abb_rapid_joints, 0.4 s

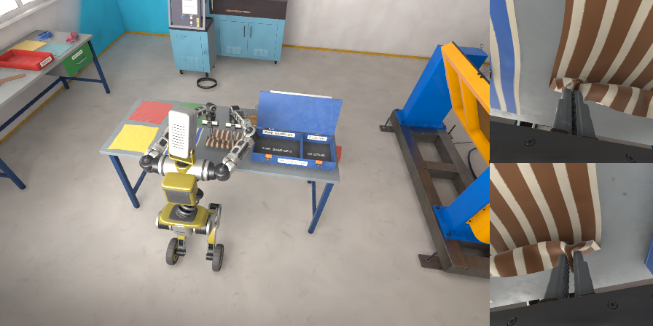R joints 114 31 -115 70 -56 101 36, 477 -216 76, -32 0 -95, -2 -100 0, 8. L joints 110 -15 -124 33 -35 102 41, 480 -47 76, -32 1 -95, -1 -100 -1, 2. Torso joints 233. Base. Camera -967 -460 1386, 68 7 -73, 13 -99 2
T_ROB_R: MoveAbsJ [114.0,31.2,-115.3,70.4,-56.1,101.4,35.5], vmax, fine, tool0;
T_ROB_R: g_MoveTo 8.1;
T_ROB_L: MoveAbsJ [110.2,-14.9,-123.6,33.4,-35.3,101.5,41.4], vmax, fine, tool0;
T_ROB_L: g_MoveTo 2.4;
Set_torso [233.3];
Set_base [0.0,0.0,0.0];

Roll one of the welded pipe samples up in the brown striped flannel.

T_ROB_R: MoveAbsJ [109.3,29.7,-116.0,67.4,-57.4,99.0,33.7], vmax, fine, tool0;
T_ROB_R: g_MoveTo 6.6;
T_ROB_L: MoveAbsJ [104.5,-17.0,-124.8,27.8,-37.1,101.4,38.7], vmax, fine, tool0;
T_ROB_L: g_MoveTo 5.6;
Set_base [0.2,0.1,0.0];
